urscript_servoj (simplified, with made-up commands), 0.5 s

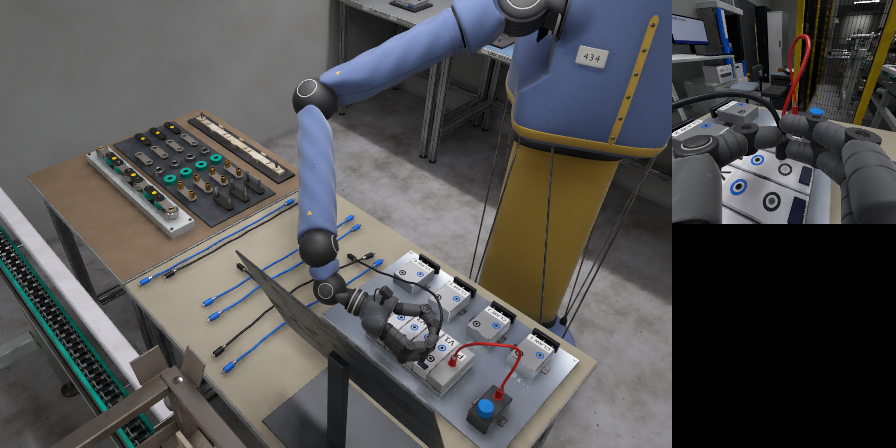R joints 40 59 -65 86 -28 49 129, 743 -261 113, 13 98 -18, 99 -14 -4, 0, tips 0 -14 159, 15 4 160, -15 13 160. Torso joints 870. Base. Camera 1529 -246 1087, -73 -23 -65, -31 95 2
servoj([0.6963, 1.0232, -1.1366, 1.4962, -0.4974, 0.8625, 2.2458])
rq_move(255)
set_thumb([0.000, -0.014, 0.159])
set_index([0.015, 0.004, 0.160])
set_middle([-0.015, 0.013, 0.160])
set_torso([0.870])
set_base([0.000, 0.000, 0.0000])

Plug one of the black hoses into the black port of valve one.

servoj([0.6776, 1.0135, -1.1250, 1.4921, -0.4794, 0.8654, 2.2539])
set_thumb([0.000, -0.004, 0.153])
set_index([0.015, -0.003, 0.155])
set_middle([-0.015, 0.004, 0.156])
set_base([0.000, 0.000, 0.0003])
